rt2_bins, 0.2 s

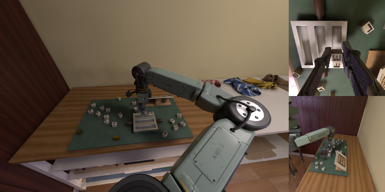R 644 -45 89, 0 0 -100, 100 0 0, 23. Base. Camera 242 -10 513, 78 -9 -62, -11 -99 0

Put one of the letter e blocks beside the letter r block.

0 128 128 122 128 128 128 255 128 128 128
